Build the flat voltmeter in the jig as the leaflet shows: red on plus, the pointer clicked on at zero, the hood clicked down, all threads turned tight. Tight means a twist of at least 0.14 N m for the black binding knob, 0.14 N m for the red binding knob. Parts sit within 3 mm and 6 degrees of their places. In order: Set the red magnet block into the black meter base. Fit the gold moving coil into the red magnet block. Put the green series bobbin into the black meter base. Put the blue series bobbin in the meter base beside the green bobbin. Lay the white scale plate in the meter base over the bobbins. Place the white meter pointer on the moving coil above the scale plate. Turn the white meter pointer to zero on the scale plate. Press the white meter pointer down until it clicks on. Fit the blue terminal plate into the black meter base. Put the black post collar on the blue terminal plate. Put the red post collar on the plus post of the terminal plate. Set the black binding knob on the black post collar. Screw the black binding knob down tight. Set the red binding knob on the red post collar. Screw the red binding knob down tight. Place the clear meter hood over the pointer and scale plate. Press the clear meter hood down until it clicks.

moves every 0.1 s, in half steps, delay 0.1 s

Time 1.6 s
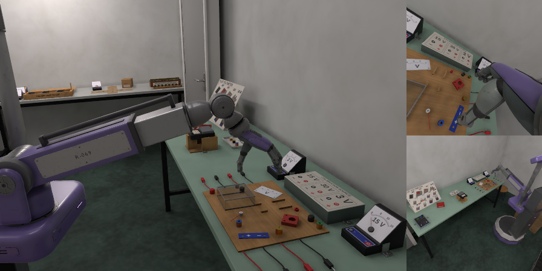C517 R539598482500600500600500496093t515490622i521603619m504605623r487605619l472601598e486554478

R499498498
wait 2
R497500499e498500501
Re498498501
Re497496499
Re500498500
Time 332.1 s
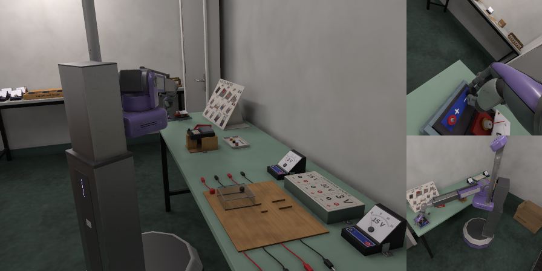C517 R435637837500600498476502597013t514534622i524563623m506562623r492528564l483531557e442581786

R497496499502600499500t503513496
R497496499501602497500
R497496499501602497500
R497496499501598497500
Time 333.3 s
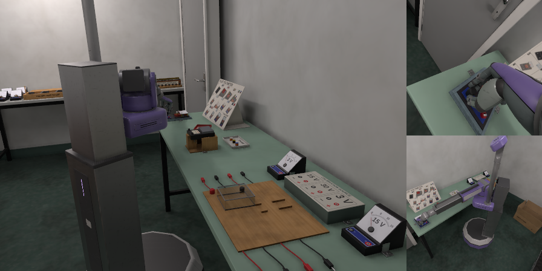C517 R434637837500600499572501569017t514532622i524564623m506564623r492529564l482531557e418581790

R501496497503406501500t500496499m500504499
R503496497501400502500i500501499
R503496497501400502500t500498500m500501500r499501504l500500506
R504496498501400502500i500499500m500499500r499501506l501499507
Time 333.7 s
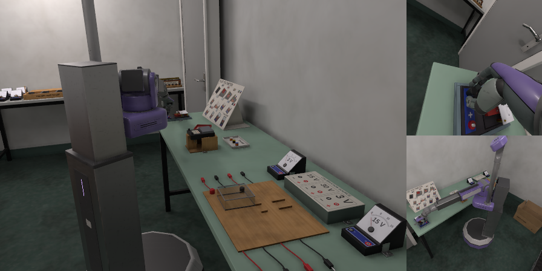C517 R434637836501600498512501599024t514528621i524567622m506568622r492529565l482531558e433581784

R504496498503398501500i500500501l500500506
R502496499501402502500t501503500m500498500r499501509l500502510
R502496499501406502500t501505500i500497500m500496500
R502496499502422504500i500493499m500496500
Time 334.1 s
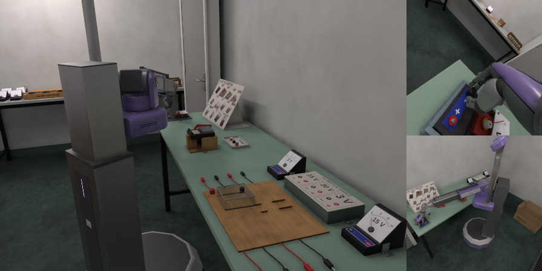C517 R435637837502600500446501584021t515530622i524566623m506566623r491531577l482532568e448581791

R502496499500450504500t500504500m500496500
Rt500499500i500495499m500496500
R499498498498502501500t500501500i500501500m499500500
R498498496500530500500t500506498i499498500m500498499r500500498l501500500
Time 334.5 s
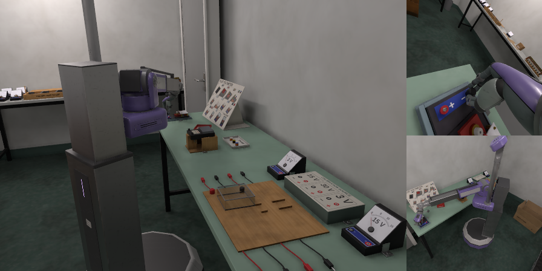C517 R435637837500600500430500572016t516531622i524562623m506563623r491531578l482532570e452581795

R498498496500560500500t500512496i499496499m500497498r501499496l501499497
R498498496500584500500t501514495i499494499m500494498l502499496
R499498498500596500500r500499496l502499496
R499496498502598499500t503512496i499494499m500493498r500499496l502499496
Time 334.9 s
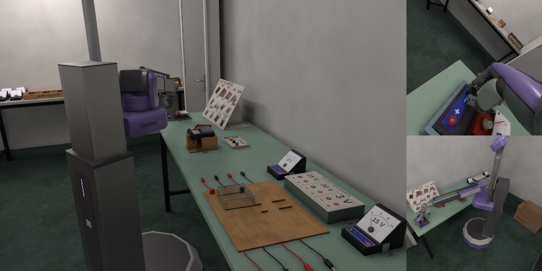C517 R435637837500600499476501597013t514534621i524561623m506562623r492530575l483531566e442581786

R499496498501600497500r500499496l501499496
R497496499501602497500r500499496l501499496
R497496499501602497500r500499496l501500497
R497496499501600497500r500499496l500500497
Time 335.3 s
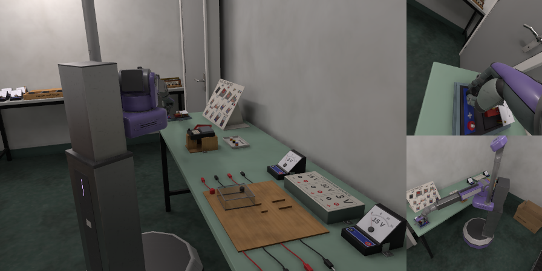C517 R434637837499600499544501590013t514533621i524561623m507562623r492529571l484530561e425581785

R498496501501596497500
R500496500501576497500t502506498i499497499m500497498r500500499l501500500
R500496500499550498500t501500500i500501500m500500499r500501502l500500502
R499496498t500499500m500501500
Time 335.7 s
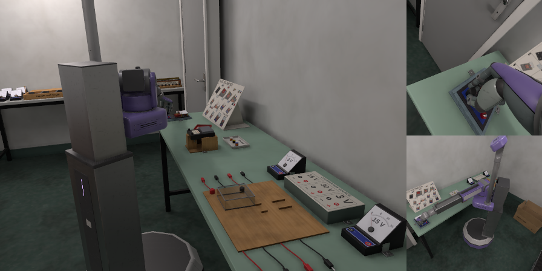C517 R434637837500600500584500555014t515533622i524561623m507563622r492529569l484530560e415581794

R499496498500498500500i500501500r500500501l500500501
R501496497500470500500t500499500i500501500m500501500
R501498497500440500500i500501500m500501500
R500498496500416500500t500496500i500504500m500504500
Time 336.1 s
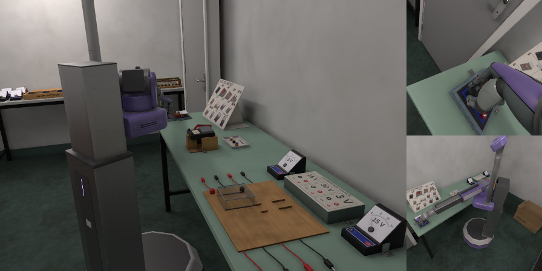C517 R434637837500600499573501569018t514531622i524563623m507564623r492529571l484530561e418581790

R500498496501404502500
R503496497501400502500t500498500m500502500l500500501
R504496498503400501500i500502500r500501503l499501505
R504496498503400501500r499502505
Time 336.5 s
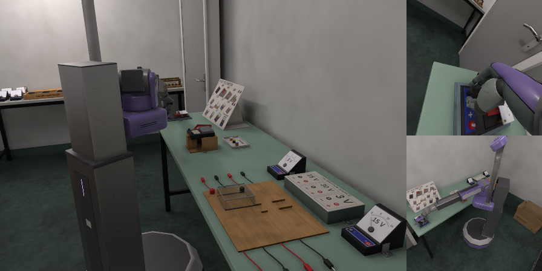C517 R434637836501600499512501599024t514528622i524567623m507568623r492529571l483530562e433581784

R502496499501400502500t501500500r499502505l500500505
R503496501501402502500t501504500i500496500m500496500r499502505l499502507
R503496501502404504500t501505500m500495500r500501503
R502496499502422504500i500495500m500495500
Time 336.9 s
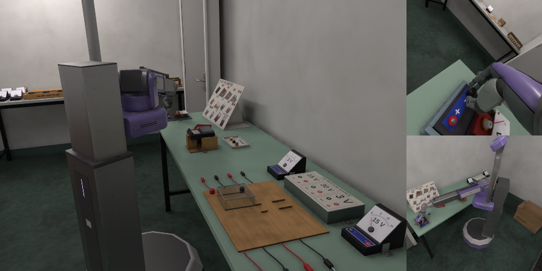C517 R435637837502600500446501584018t515531622i524565623m507565623r491532578l482532570e448581791

R500496500501450502500t500504500i500495499m500495500l500501501
R501496497499476503500t499499500i500495499m500499500
Rt499501499i499500500m500499499
Rt500506498i499499500m500497499r500499498l501500499
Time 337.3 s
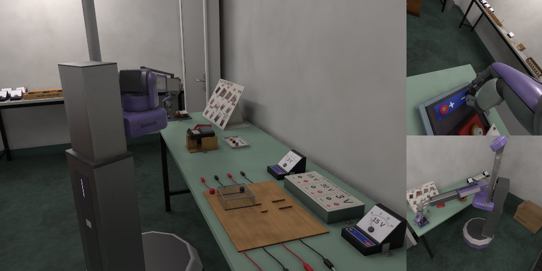C517 R435637837500600500428500569016t516531622i524562623m507563623r491532578l482532570e453582795

R499496498500500500500t501512496i499497499m499494498r500499496l501499496
Rt501514495i499494498m499493497l502499496
R499496498500504500500r500499496l502499496
R499496498500512500500i499494499m500493497r500499496l502500496
R499496498500532500500r500499496l501499496
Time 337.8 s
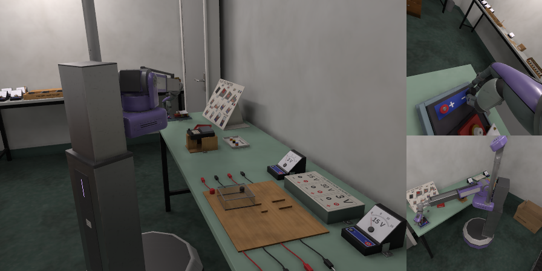C517 R435637837500600500429500570013t516533621i524562622m506561622r492530574l483531565e453582795

R498496496500560500500r500499496l501499496
R498496496500584500500m500494498r500499496l500499496
R498496496501596497500
R498496496501600497500r500499496l500500498
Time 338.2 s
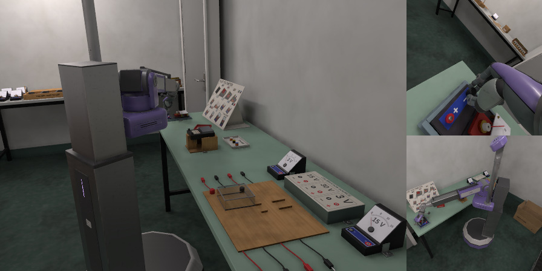C517 R435637837500600499467501594013t514533621i524561623m506561623r492529570l484530560e442581786

R498496496502602499500m500493497r500499496l500501498
R499496498502600499500
R497496499501600497500t503512496r500500496
R497496499501598497500
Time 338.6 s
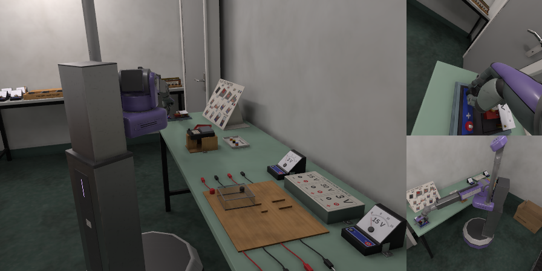C517 R434637837499600499536501593013t514533621i524561623m506562623r492528566l483531557e426581785

R498496501499596498500
R500496500499580498500t502506498i499498499m500496498r500500499
R500496500499550498500t501500500i500501500m500499500r500500501
Rt500499500m500501500
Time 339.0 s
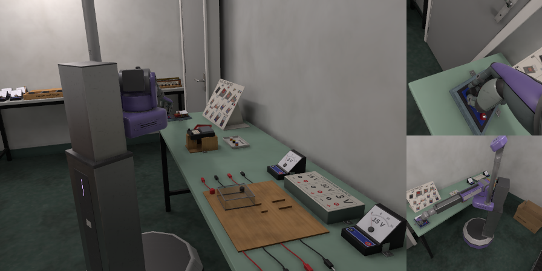C517 R434637837499600500583501556014t514533621i524561623m506562623r492528565l483531557e415581794

R501496497499498498500
R501496497499472498500t500499500i500501501m500501500
R501498497500440500500m500501500
R500498496501416502500t500496500i500504501m500504500
